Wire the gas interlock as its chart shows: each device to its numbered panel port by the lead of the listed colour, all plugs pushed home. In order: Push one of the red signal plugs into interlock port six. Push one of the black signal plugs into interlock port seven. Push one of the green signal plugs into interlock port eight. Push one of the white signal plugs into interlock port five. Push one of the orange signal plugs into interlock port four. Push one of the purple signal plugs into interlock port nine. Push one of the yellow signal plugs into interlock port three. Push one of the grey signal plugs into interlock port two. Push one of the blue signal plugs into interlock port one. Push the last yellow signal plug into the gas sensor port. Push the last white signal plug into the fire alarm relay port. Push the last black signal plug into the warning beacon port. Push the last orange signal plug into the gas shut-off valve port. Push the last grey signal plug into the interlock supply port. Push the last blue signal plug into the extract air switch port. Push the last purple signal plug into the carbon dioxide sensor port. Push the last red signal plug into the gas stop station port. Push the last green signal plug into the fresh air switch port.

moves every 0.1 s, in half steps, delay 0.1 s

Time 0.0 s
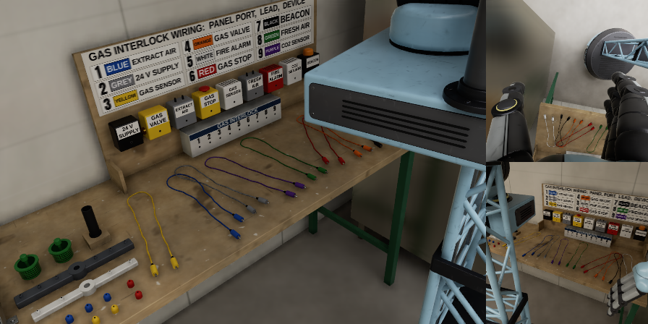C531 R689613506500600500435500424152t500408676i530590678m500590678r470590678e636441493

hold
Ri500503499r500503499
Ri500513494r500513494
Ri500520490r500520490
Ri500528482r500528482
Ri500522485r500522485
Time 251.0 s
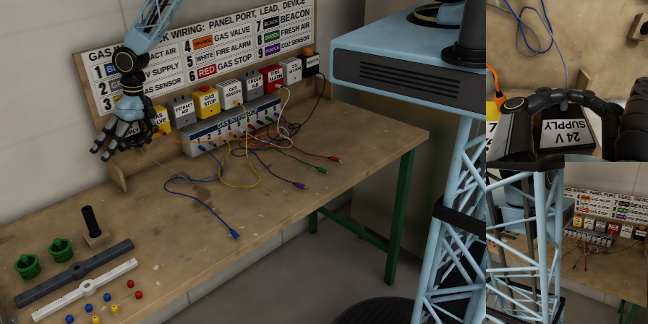C531 R405651530484598492431483430000t500486659i530622659m500509660r470626656e497502523

hold
R492496513
hold
hold
R497496506
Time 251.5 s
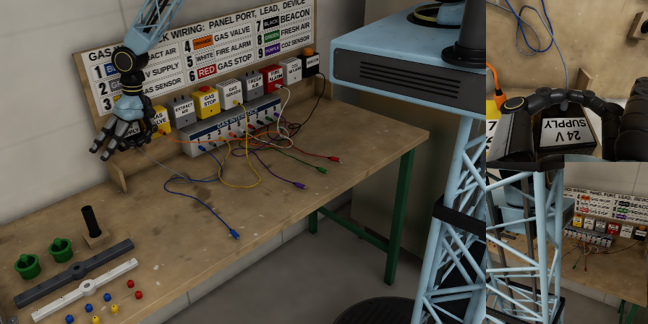C531 R404652530485598492431483430000t500486659i530622659m500509660r470626656e497503523

R502498500
R504498498
hold
R500498498
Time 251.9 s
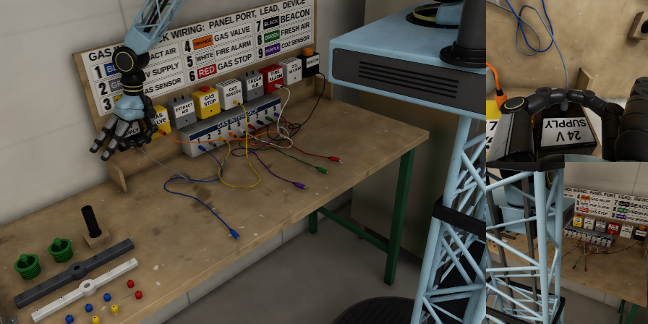C531 R405651530484598492431483430000t500486659i530622659m500509660r470626656e498502523

hold
Rt500503498i500503497m500496498
Rt500501499i500501499m500499499
Rt500499500i500501500m500501500
hold
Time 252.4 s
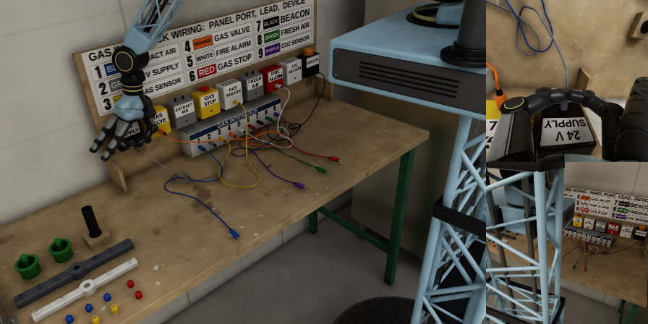C531 R404651530484598492431483430000t500486659i530621660m500509660r470626656e498502523

Rt500499500i500501499m500502500
Rt500498500i500500501m500502500
Rt500496500i500498502m500504500
Rt500494500i500501499m500507500
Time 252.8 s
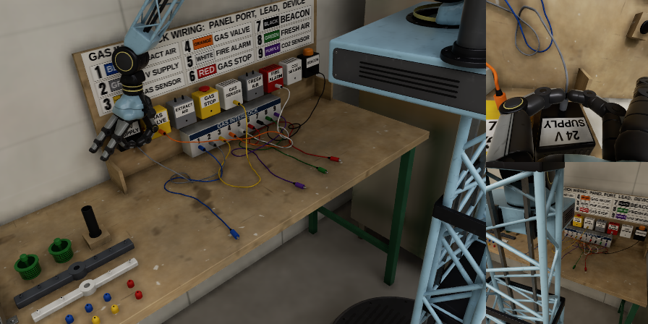C531 R404651530484598492431483430003t500485659i530622659m500511660r470626656e498502523

Rt500496499i500502498m500506500r500499501
Rt500498499
Ri500504496
Ri500505496
hold
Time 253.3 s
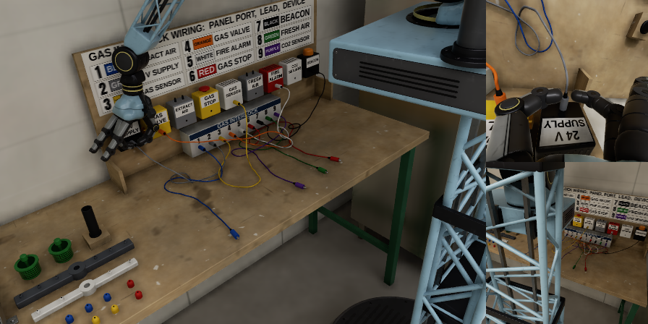C531 R404651530484598492431483430013t500480658i530621661m500517660r470625657e498502523

hold
hold
hold
R504496498
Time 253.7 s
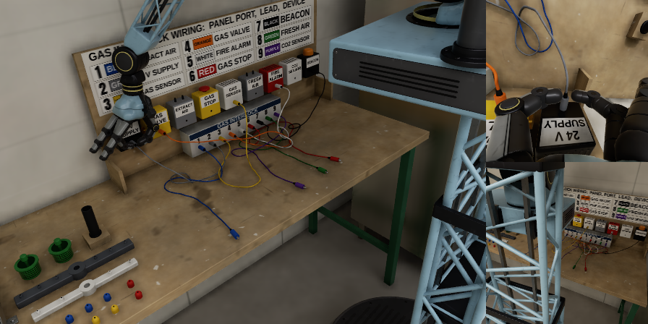C531 R404651530484598492431483430014t500480658i530625657m500517660r470625657e498502523

R511482491
R520468479500502500500
R528458468500520500500
R537460459502542498500
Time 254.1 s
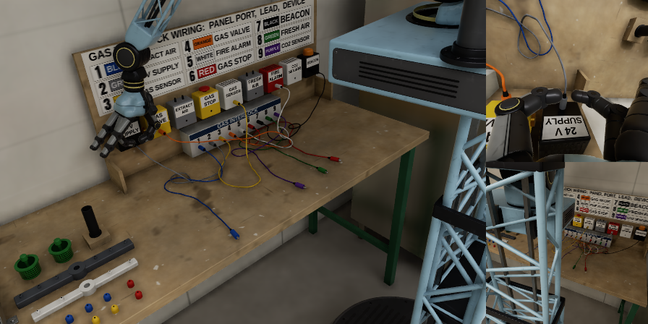C531 R407647527484598492429483431014t500480658i530625657m500517660r470625657e498497522

R544464450502560498500
R552472445502572498500
R558480447502576498500
R560488446502578496500
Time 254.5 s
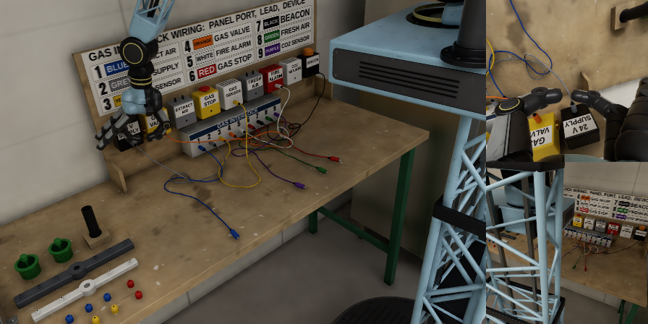C531 R417640517483598501406484470014t500480658i530625657m500517660r470625657e496479507

R563496442502578496500
R565502438502578496500
R569508435502576496500
R571514435502576496500
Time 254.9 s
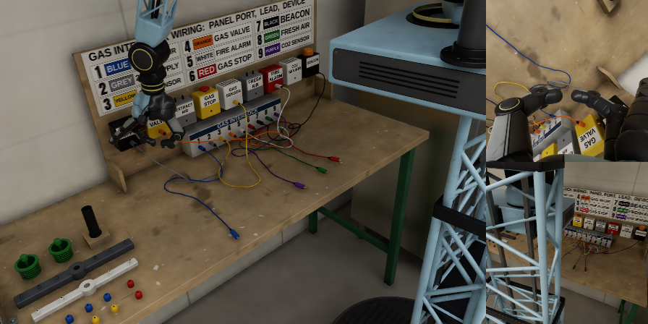C531 R431639505487599509405485527014t500480658i530625657m500517660r470625657e491469483

R571520435499576494500
R569522435499576494500
R571528435500578496500
R571532437500578496500
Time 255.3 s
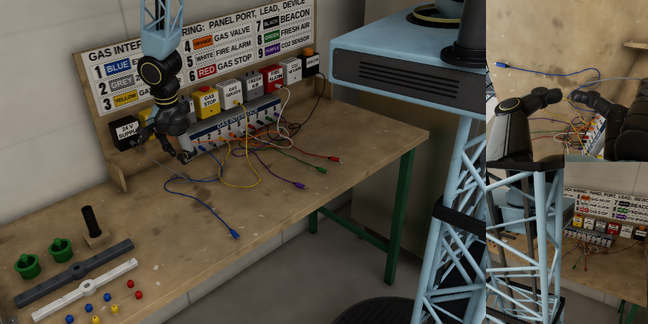C531 R446643492496599513434488574014t500480658i530625657m500517660r470625657e487468460

R569534439500576496500
R567536441498576496500
R564536444498576496500
R562538448498576498500
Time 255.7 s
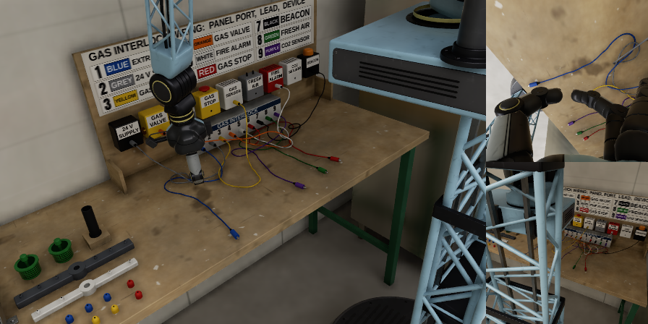C531 R461651480505599511485490598014t500480658i530625657m500517660r470625657e485472445

R556538451498576498500
R553538455496576498500
R545536458496576498500e490526499
R540534463498576500500e491524509
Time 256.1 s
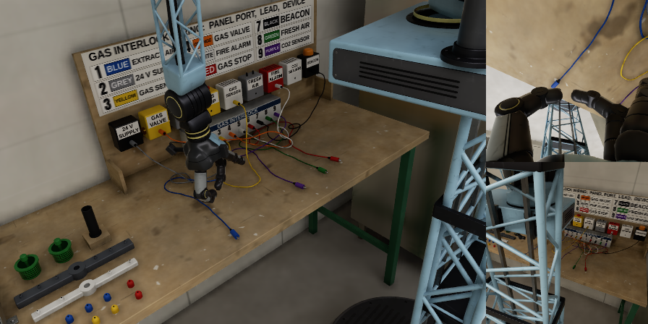C531 R473659470511599505541491591014t500480658i530625657m500517660r470625657e483478440

R533530470498570500500e491520521
R526526479496562500500e490518535
R516520486496548500500e492512535
R509514491498536500500
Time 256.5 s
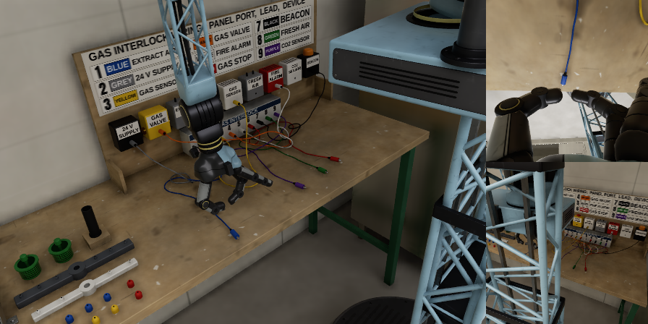C531 R479665464511599498580493560014t500480658i530625657m500517660r470625657e481482444

R503506496500520500500
hold
hold
hold
R500514502
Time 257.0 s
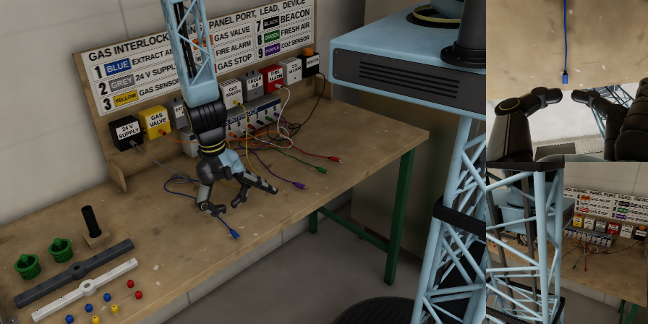C531 R480666463511599496586493550014t500480658i530625657m500517660r470625657e481483446

R498530504
R499550508
R497560508500500502500
R499564506
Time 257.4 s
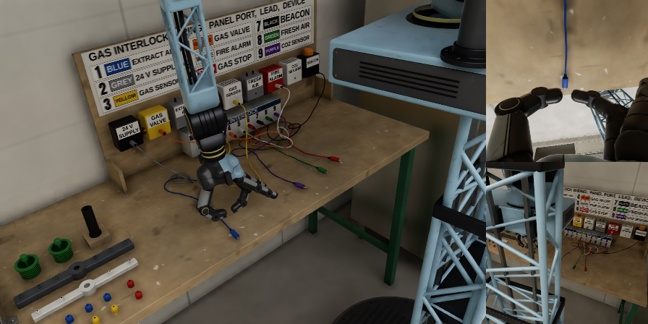C531 R479672463511599496586493550014t500480658i530625657m500517660r470625657e479489449

R497558504
R498546502
R498532500
R500518500
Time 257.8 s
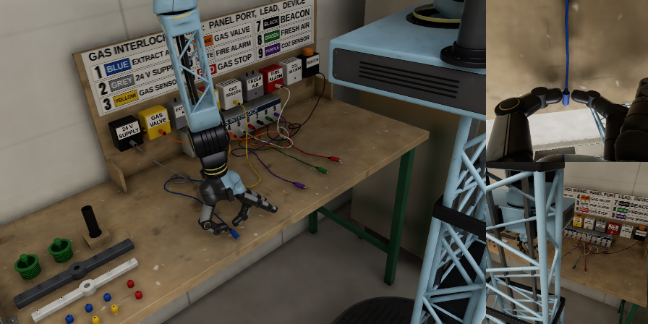C531 R479685464511599496586493550014t500480658i530625657m500517660r470625657e476500455

R500508502
hold
hold
hold
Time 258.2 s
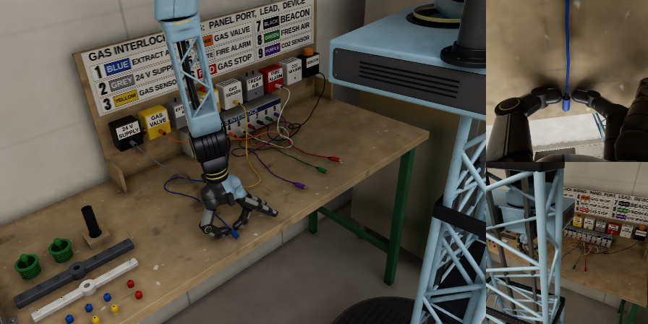C531 R479687465510599496586493550014t500480658i530625657m500517660r470625657e476503458

Rt500504500m500496500
Rt500505500m500495500
Rm500495500
Rt500504500m500495500
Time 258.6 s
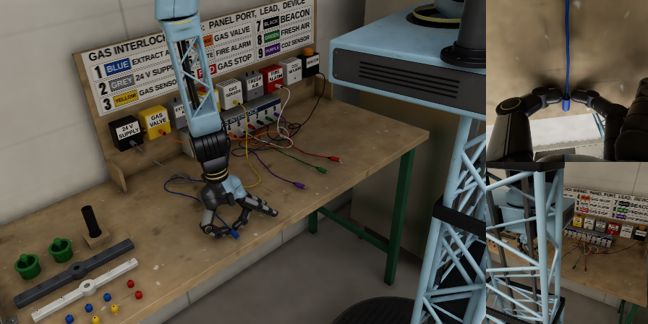C531 R479687465510599496586493550009t500483658i530625657m500515660r470625657e476503458

Rt500504500m500495500
Rm500495500
Rt500501499i500499501m500496498r500499501
Rt500503498i500496504m500494496r500497503
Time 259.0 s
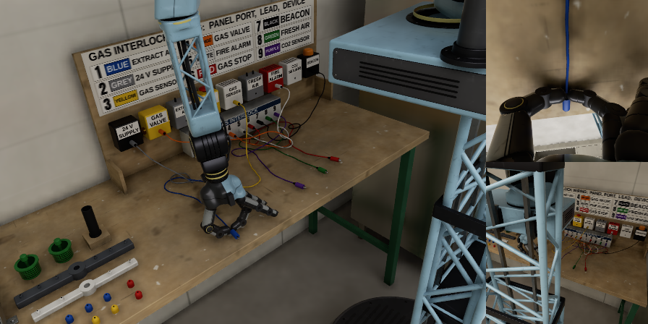C531 R479687465510599496586493550002t500486658i530625657m500511661r470625657e476502458

Ri500495504m500494496r500496503
Rm500494497r500496503
Ri500498502
Ri500501499r500495504
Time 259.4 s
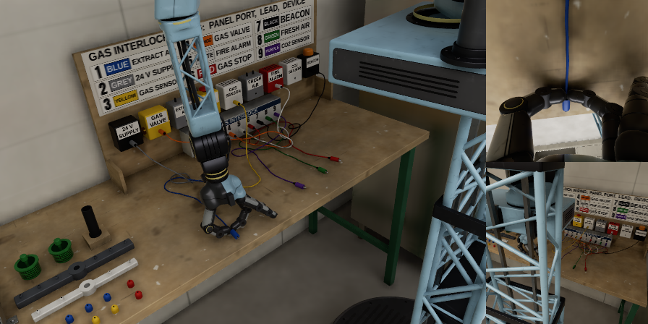C531 R479687465510599496586493550001t500486658i530618663m500510660r470621660e476503458

R500496500i500502498r500493505
R500490500i500501499r500493505
R500482500i500501499r500494504
R500474500
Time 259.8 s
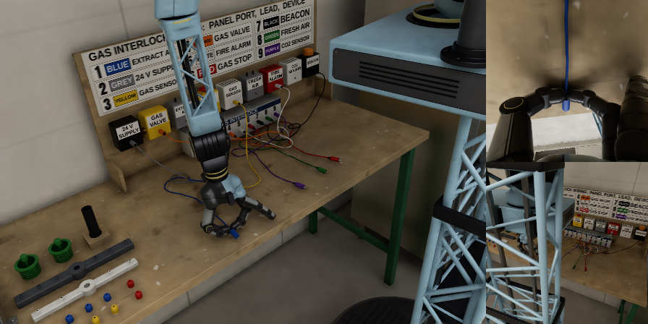C531 R479686465510599496586493550001t500486658i530615666m500510660r470614665e476502458

R500468500
R502466500
R502472500
R500478500
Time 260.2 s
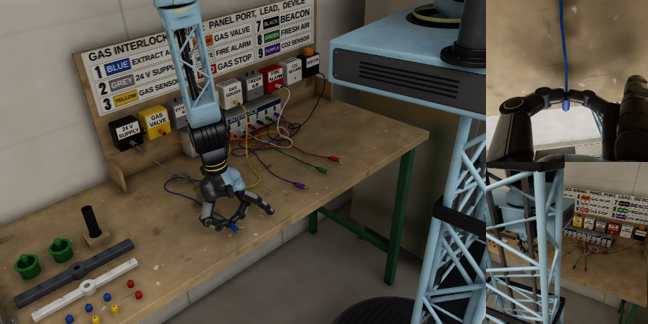C531 R479680464510599496586493550001t500486658i530613666m500510660r470611667e477496456

R502488500
hold
hold
hold
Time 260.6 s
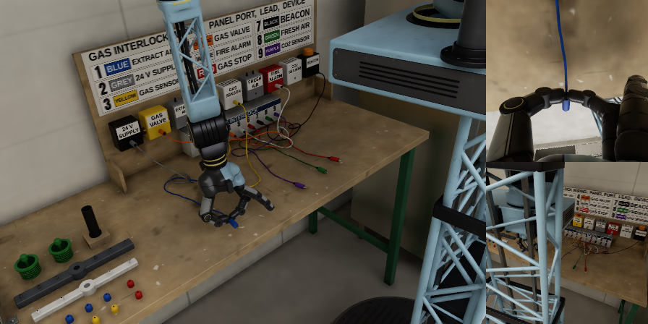C531 R479677464510599496586493550001t500486658i530613667m500510660r470611667e478493454

Ri500505496r500511492
Rr500511491
Rr500511492
Rr500507494
Ri500505496
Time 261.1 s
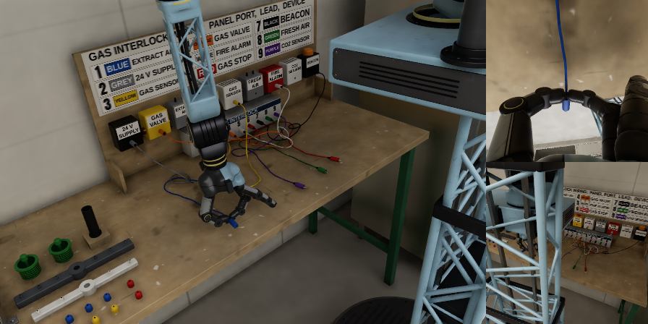C531 R479677464510599496586493550001t500486658i530615665m500510660r470621659e478493454

Rr500502498
Rr500504496
hold
hold
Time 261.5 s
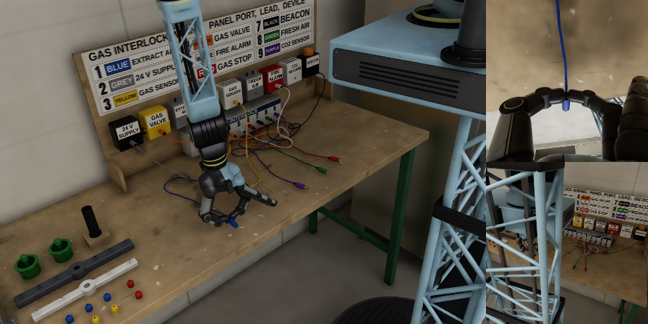C531 R479677464510599496586493550001t500486658i530618663m500510660r470624658e478493454

R498488504500488500500
R497476508500472500500
R496462517500456498500
R497456523500444496500
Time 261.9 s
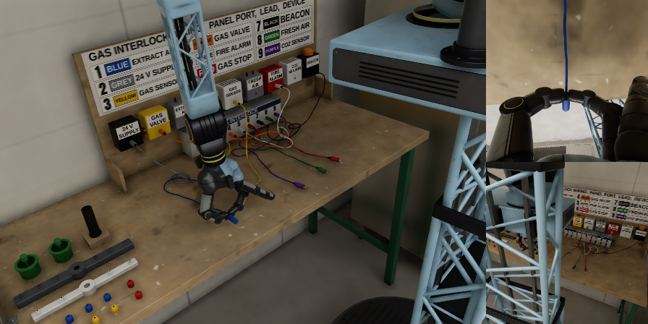C531 R479674466511599498579493561001t500486658i530618663m500510660r470625657e478491452

R494450533500434496500
R493446543499428494500
R490446554499426494500
R489448558497426494500
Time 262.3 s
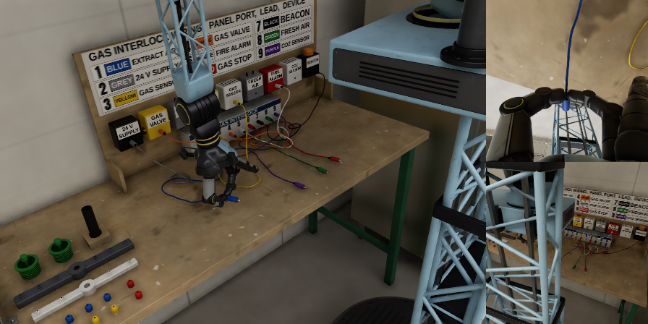C531 R477662475514599504533492594001t500486658i530618663m500510660r470625657e482481447

R488452566495426495500
R489454572496426497500
R487456576494426497500
R487460576494428499500
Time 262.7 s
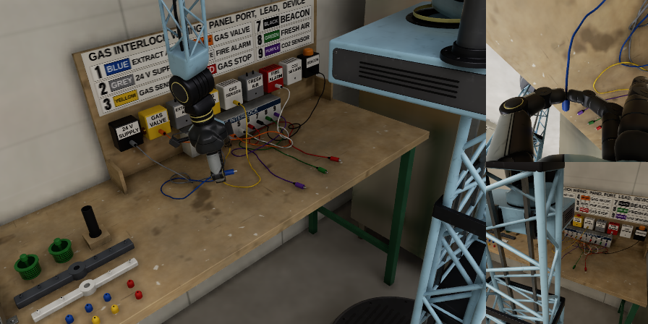C531 R474653487513599507485495599000t500486658i530619662m500510660r470625657e484474453

R484464583494428501500
R484468585494428503500
R484470587493428505500
R484474587493428505500
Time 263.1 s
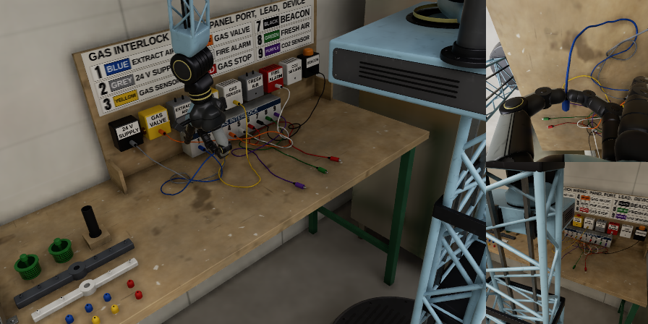C531 R470645507507599509431499572000t500486658i530619662m500510660r470625657e491466476

R484480583495430507500
R485484576495434509500
R487488572495438511500
R487492572495440511500
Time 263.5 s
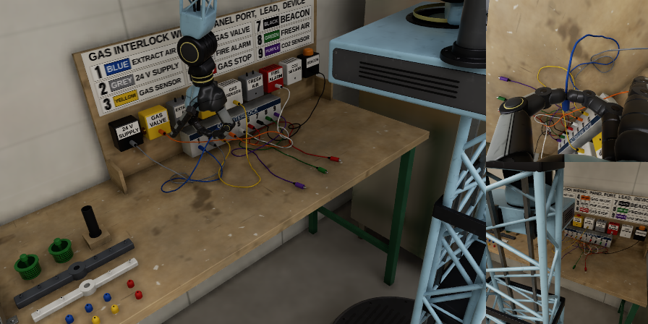C531 R467641521499600507406497535000t500486658i530619662m500510660r470625657e498463493

R486496568495440511500
R484500564497440510500e559512604
R485504562497438510500e559520600
R485508560497436510500e561528601
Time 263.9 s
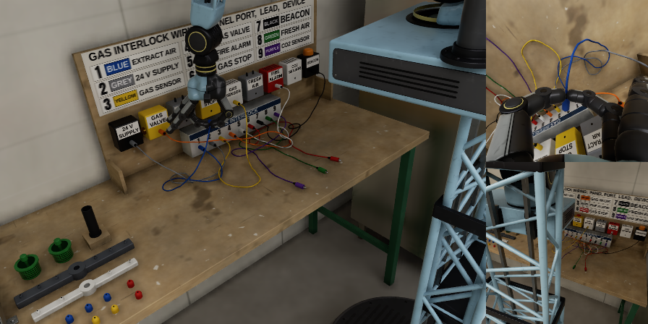C531 R463641535490600502401491491000t500486658i530619662m500510660r470625657e509464515

R483512560497434510500
R485518556497434508500
R482522553499436508500
R481528545499452506500
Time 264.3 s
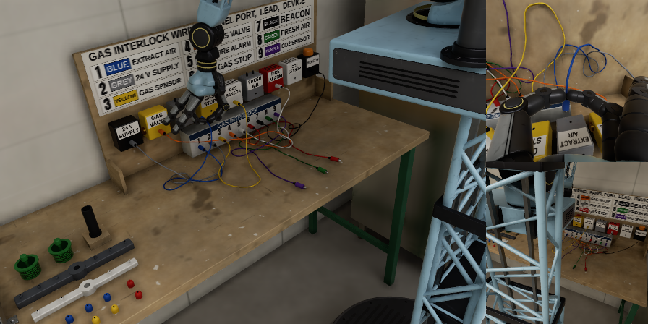C531 R460644548485599495418485445000t500486658i530619662m500510660r470625657e522471536

R481532539498472504500
R483530528498488502500
R484522518
R487514510
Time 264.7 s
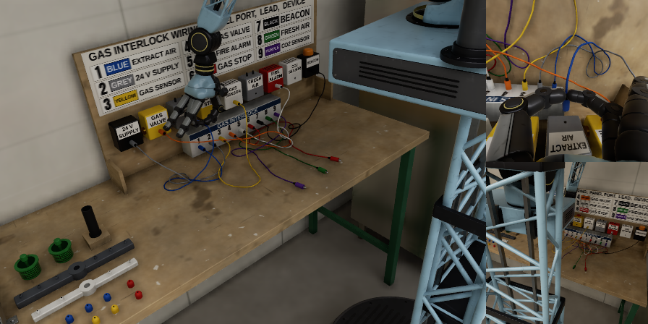C531 R456650555485598491430483430000t500486658i530619662m500510660r470625657e529483547

R489510505
R492506503
R496504502
hold
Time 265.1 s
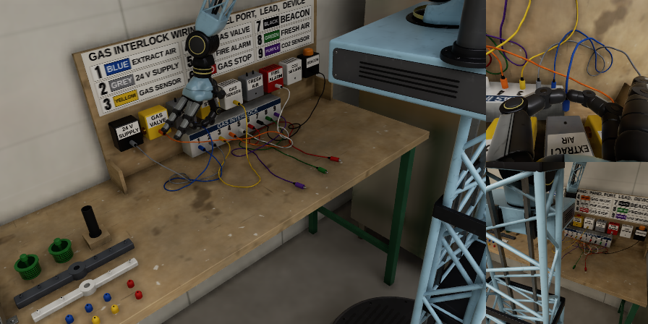C531 R454652556484598491430483431000t500486658i530619662m500510660r470625657e528487548

hold
R500500500
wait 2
R495496505
R489494509
R484492516
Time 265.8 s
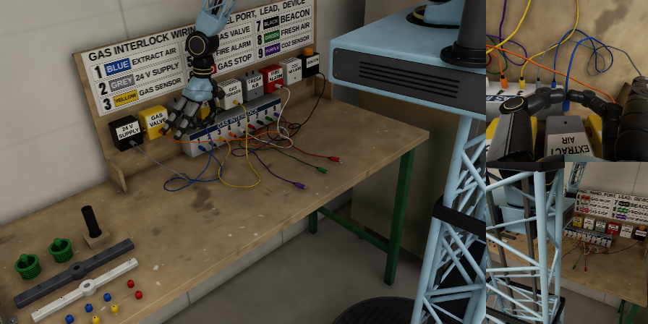C531 R453652557484598491430483431000t500486658i530619662m500510660r470625657e528487548

R482492518500498500500
R484496518
R488500516
R491502509
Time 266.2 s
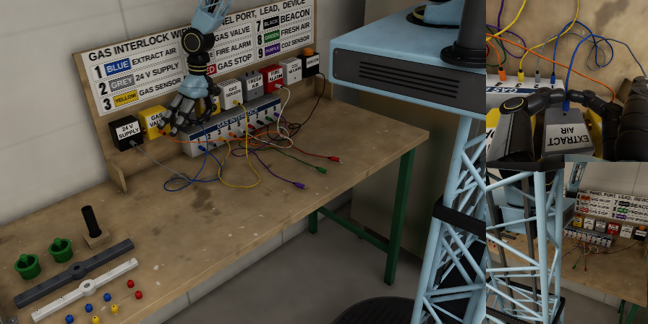C531 R450650560484598491431483430000t500486658i530619662m500510660r470625657e528489549

R491504507
R493506505
R493506505
hold
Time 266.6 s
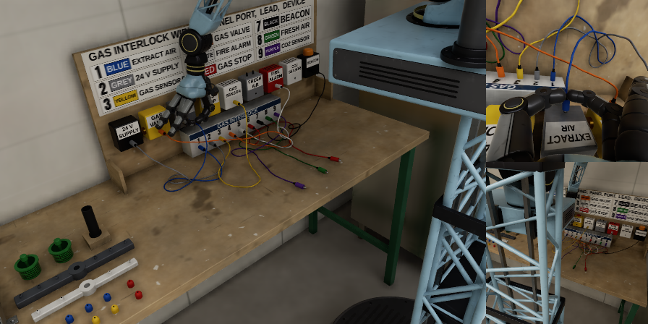C531 R448651562484598491431483430000t500486658i530619662m500510660r470625657e527491550

R498498502
hold
hold
hold
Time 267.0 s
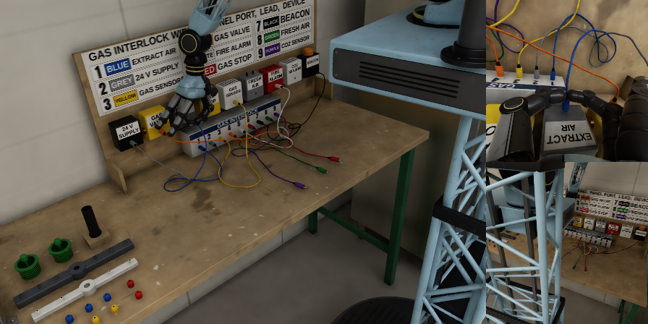C531 R447652562484598491431483430000t500486658i530619662m500510660r470625657e527492550

R496498498
hold
R494498497
Ri500504496r500504496
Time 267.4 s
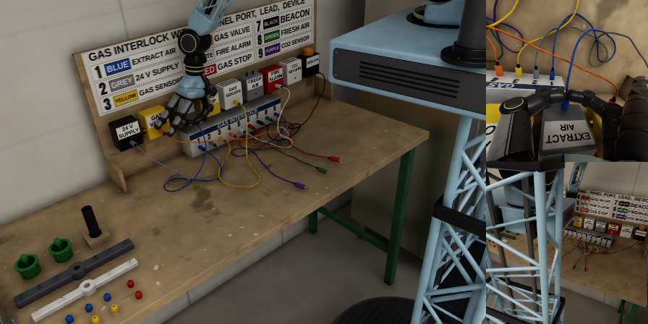C531 R447651562484598491430483430000t500486658i530619662m500510660r470625657e527492550

R494498501
R493498505
R491498507
R491498509i500505496
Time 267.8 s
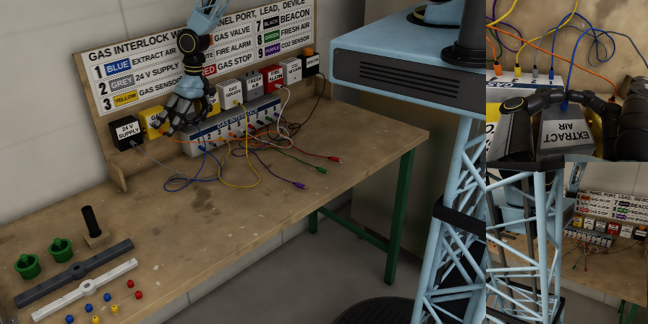C531 R446651562484598491430483430000t500486658i530618663m500509660r470626656e527492549

R489496511
R488496514
hold
hold
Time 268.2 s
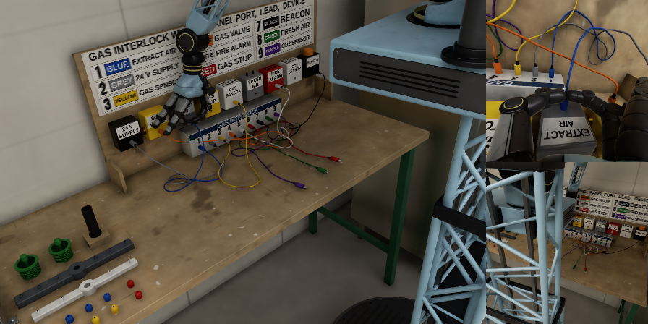C531 R445651563485598491430483430000t500486658i530622659m500509660r470626656e527493550

R493496507502500502500i500504496
hold
Ri500504496
Ri500504496
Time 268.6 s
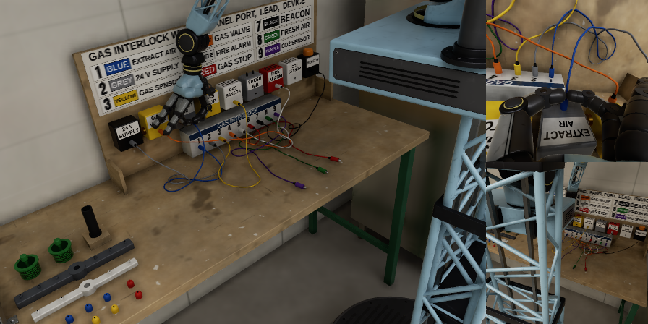C531 R445651563484598491430483431000t500486658i530623658m500509660r470626656e526493549

R496498502
R500498498
R502498498
R502498498i500504496
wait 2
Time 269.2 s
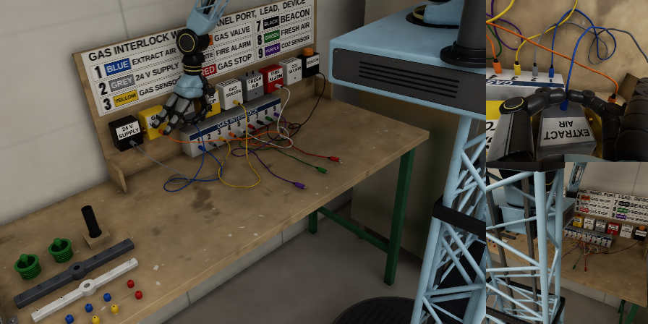C531 R445651563484598492430483430000t500486658i530624657m500509660r470626656e526492549

Rt500498499i500502498m500506500r500499501
Rt500494500m500510500
Rt500493500m500512500
Rt500495500m500506500
Rt500499500i500502498m500501500
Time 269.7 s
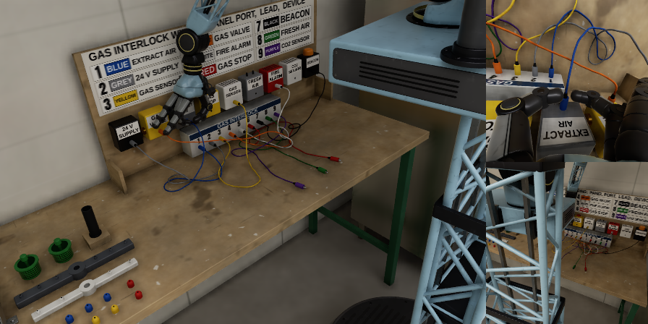C531 R445651563484598492430483430014t500481658i530624658m500518660r470625657e526492549

hold
hold
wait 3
R505490493
R514474486
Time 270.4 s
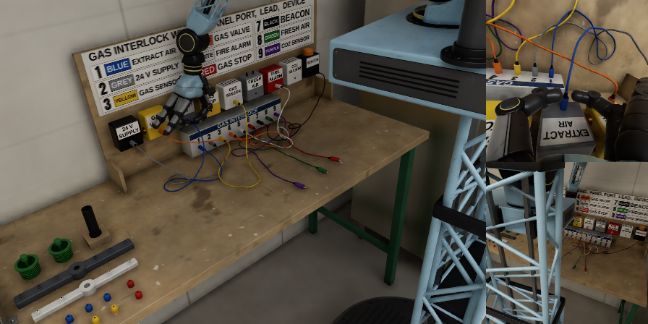C531 R446651563484598492430483430014t500481658i530623658m500518660r470625657e526492549

R525462477500510500500
R538458467500530498500
R547462460502550498500
R557468455502566498500
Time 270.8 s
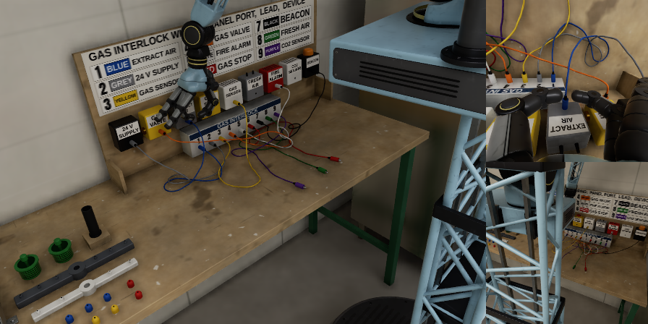C531 R452643557483598494421483441014t500481658i530623658m500518660r470625657e527481545

R565476454502574498500
R573484455502576496500
R577494454502576496500
R581502452502576496500
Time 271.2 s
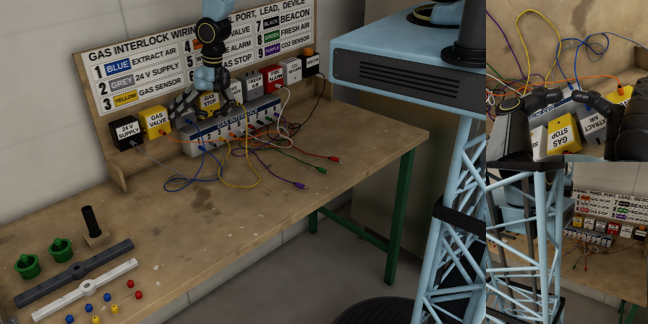C531 R466639548484599504402484490014t500481658i530623658m500518660r470625657e519465529

R585510451502576496500
R587516451499574494500
R587522451499574494500
R587528451499576494500
